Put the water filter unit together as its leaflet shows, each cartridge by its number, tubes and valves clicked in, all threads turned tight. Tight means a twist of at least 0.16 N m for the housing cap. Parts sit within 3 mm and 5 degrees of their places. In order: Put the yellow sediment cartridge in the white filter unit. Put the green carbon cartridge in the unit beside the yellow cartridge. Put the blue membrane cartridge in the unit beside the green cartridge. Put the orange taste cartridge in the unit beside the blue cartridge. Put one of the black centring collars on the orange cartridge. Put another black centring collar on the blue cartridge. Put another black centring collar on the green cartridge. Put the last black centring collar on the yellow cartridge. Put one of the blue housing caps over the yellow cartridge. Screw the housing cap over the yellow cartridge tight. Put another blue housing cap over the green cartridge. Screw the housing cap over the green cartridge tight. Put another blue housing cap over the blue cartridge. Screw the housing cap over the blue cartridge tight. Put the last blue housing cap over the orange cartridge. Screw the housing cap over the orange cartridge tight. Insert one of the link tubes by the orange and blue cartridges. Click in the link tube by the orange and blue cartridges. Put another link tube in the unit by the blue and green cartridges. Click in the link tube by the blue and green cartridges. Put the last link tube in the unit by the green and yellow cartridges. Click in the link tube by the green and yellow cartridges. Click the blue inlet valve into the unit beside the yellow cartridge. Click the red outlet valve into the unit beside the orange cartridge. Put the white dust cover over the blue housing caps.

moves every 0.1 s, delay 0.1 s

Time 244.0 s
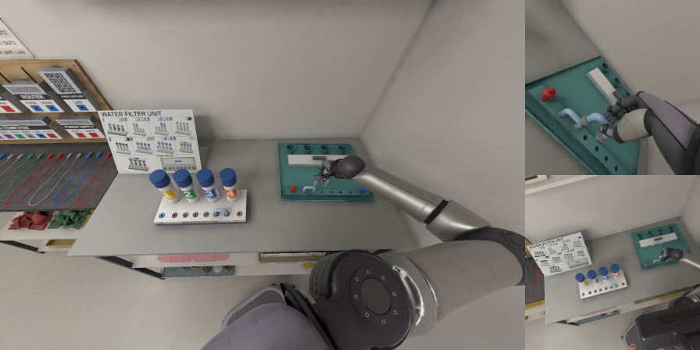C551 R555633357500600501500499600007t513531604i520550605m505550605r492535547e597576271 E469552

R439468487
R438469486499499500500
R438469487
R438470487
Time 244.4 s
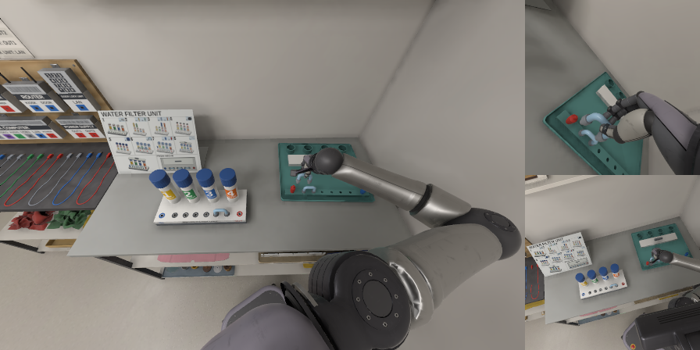C551 R534622352500600501500499600007t513531604i520550605m505550605r492536547e594575281 E469552

R438470487
R437471486t500510497i499493498m500494497
R437472486e460483550
R437473486500499500500e453481548
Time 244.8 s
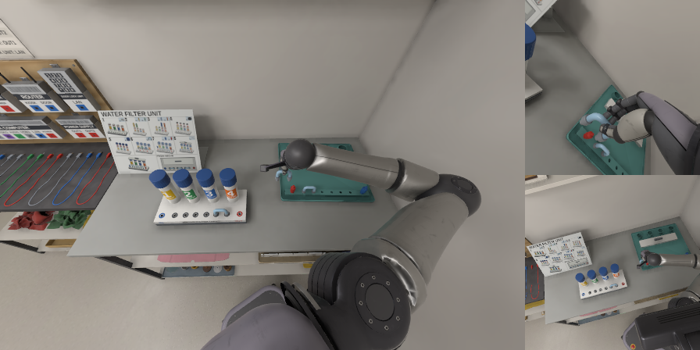C551 R513612347500600500500500600007t513531604i520550605m505550605r492536547e585570298 E469552

R437474486e449480544
R436474486500499500500e444477540
R435477485e439477535
R434479485t502512496i499495498m500495498e436479529
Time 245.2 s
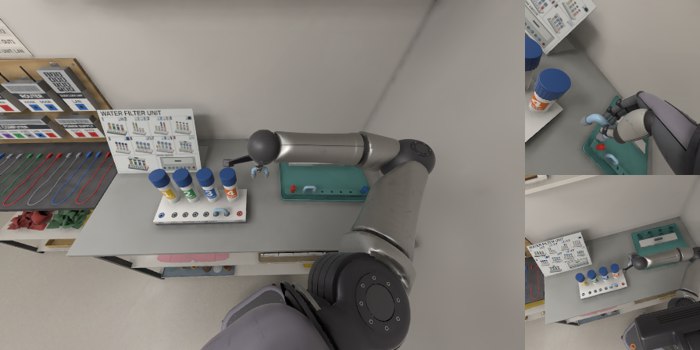C551 R492602343500600500499500600007t512530605i520549605m505550605r492536547e568562314 E469552

R433483485500499500500e434481523
R433487485e432484517
R433495485e432488512
R434504485e433494507
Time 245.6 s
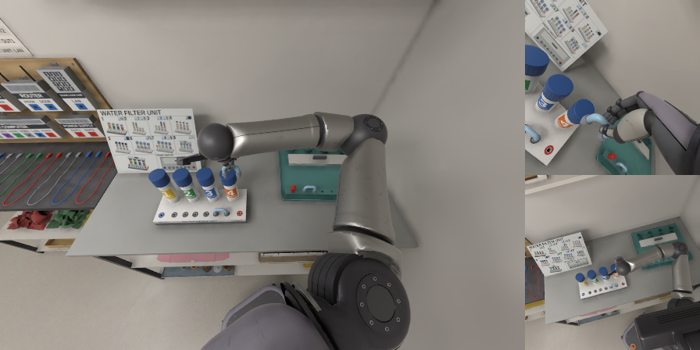C551 R469596338500600500498500600007t512530605i520549605m505550605r492536547e545555323 E469552

R439516485e438502503
R446528487501499501500e445510500
R454540489e453517499
R463551491e461523498
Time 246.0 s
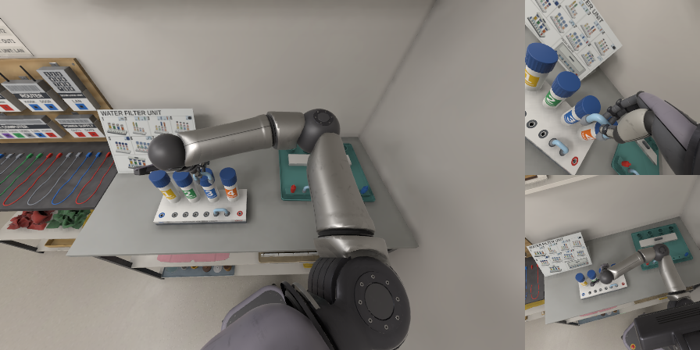C551 R448600333500600500498500600007t512530605i520549605m505550605r492536547e523554324 E469552

R471559492e468529498
R479564494e475532498
R486564495500499500500e481532497
R492563496
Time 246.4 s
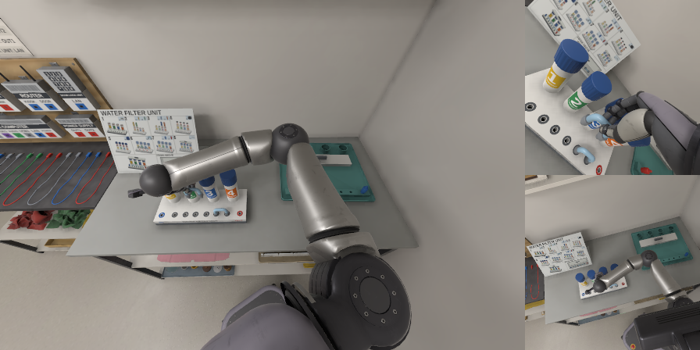C551 R437620331500600500497500600007t512530605i520549605m505550605r492536547e511564324 E469552

R496554497
R498540499
R499528499
R500520499
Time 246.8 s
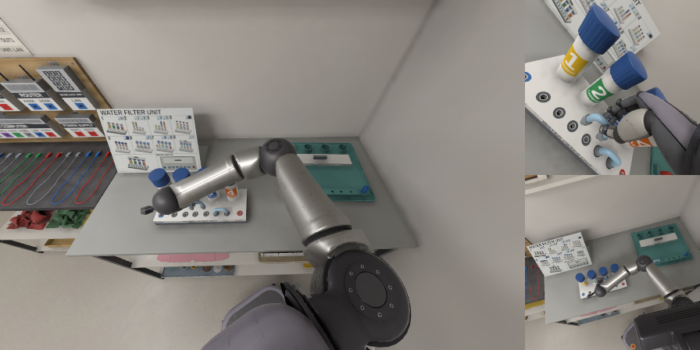C551 R434638330500600500497500600007t512530605i520549605m505550605r492536547e506572322 E469552

R500512499e500510499
R500506499
hold
hold
